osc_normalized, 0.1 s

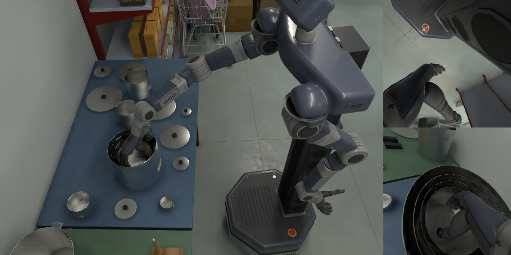R 657 39 922, -16 16 -97, 92 39 -8, 66, tips 15 7 124, 21 88 125, 4 88 125, -12 89 122, -28 91 109. L -209 194 646, -98 -1 -19, -19 0 98, 96, tips 15 21 118, 21 -115 119, 4 -115 120, -13 -116 117, -28 -113 96. Base. Camera 437 828 2051, -2 -64 -77, -99 11 -7

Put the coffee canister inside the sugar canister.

[0.000, 0.000, 0.000, 0.000, 0.000, 0.000, -0.44, 0.000, 0.000, 0.000, 0.000, 0.000, 0.000, 0.000, 0.000, 0.000, 0.000, 0.000, 0.000, 0.000, 0.000, 0.000, 0.000, 0.000, 0.000, 0.000, 0.000, 0.000, -1.00, 0.000, 0.000, 0.000, 0.000, 0.000, 0.000, 0.000, 0.000, 0.000, 0.000, 0.000, 0.000, 0.000, 0.000, 0.000, 0.000, 0.000, 0.000]
